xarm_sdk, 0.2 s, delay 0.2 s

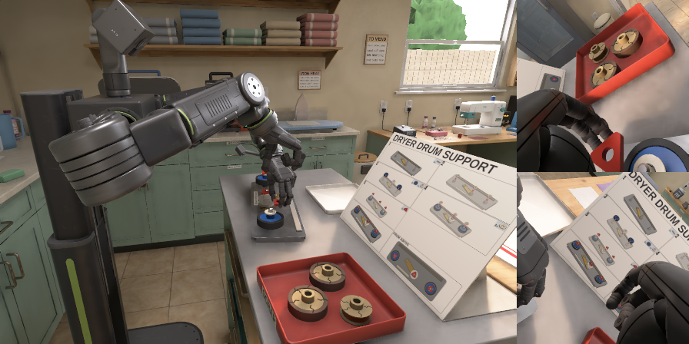R 441 -290 217, 0 0 -100, 99 12 0, 25, tips 13 13 91, 13 66 91, 5 36 62, -8 34 55, -18 33 50. L 458 -187 103, 0 0 -100, -34 94 0, 29, tips 12 -18 104, 20 -60 105, 5 -60 105, -9 -36 47, -18 -35 43. Base. Camera 257 -914 434, 19 93 -31, 98 -20 -1
right.set_servo_cartesian([440.6, -290.1, 216.7, 179.8, -0.1, 96.7])
right.set_gripper_position(268)
right.move_thumb(13.0, 13.0, 90.9)
right.move_index(13.5, 65.8, 91.5)
right.move_middle(4.9, 36.2, 62.5)
right.move_ring(-8.5, 33.8, 55.3)
right.move_little(-18.3, 33.3, 49.6)
left.set_servo_cartesian([458.1, -187.1, 102.7, -179.9, 0.0, -160.2])
left.set_gripper_position(303)
left.move_thumb(12.5, -18.5, 104.3)
left.move_index(19.9, -59.8, 105.3)
left.move_middle(4.6, -59.8, 105.1)
left.move_ring(-8.7, -36.1, 46.7)
left.move_little(-18.3, -35.1, 42.7)
base.move(0.0, 0.0, 0.0)

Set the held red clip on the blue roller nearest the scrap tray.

right.set_servo_cartesian([440.6, -290.0, 216.7, 179.8, -0.1, 96.7])
right.set_gripper_position(274)
right.move_thumb(13.2, 13.6, 90.9)
right.move_index(13.5, 66.0, 91.5)
right.move_middle(4.9, 36.2, 62.4)
right.move_ring(-8.5, 33.5, 54.6)
right.move_little(-18.1, 33.3, 49.7)
left.set_servo_cartesian([446.3, -178.4, 98.1, -180.0, 0.1, -160.2])
left.set_gripper_position(146)
left.move_thumb(12.5, -26.5, 102.3)
left.move_index(19.9, -55.8, 104.3)
left.move_middle(5.6, -56.8, 104.1)
left.move_ring(-8.8, -36.3, 46.4)
left.move_little(-17.9, -35.1, 42.7)
base.move(0.2, 0.1, 0.0)
